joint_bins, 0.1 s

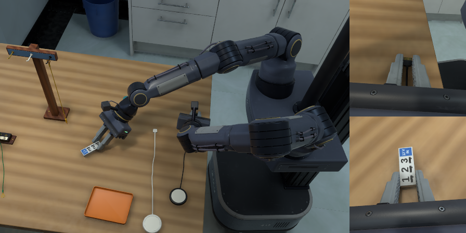R joints -36 87 -44 35 52 29 148, 756 167 22, 61 42 -67, 56 -83 -1, 24. L joints 22 48 22 105 28 49 53, 408 33 18, -21 -84 -50, -97 24 0, 14. Torso joints 384. Camera 592 815 1009, -8 -61 -79, -100 4 7

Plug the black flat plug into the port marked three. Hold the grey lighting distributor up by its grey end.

123 117 132 142 129 126 120 1 127 126 127 123 124 139 131 0 128
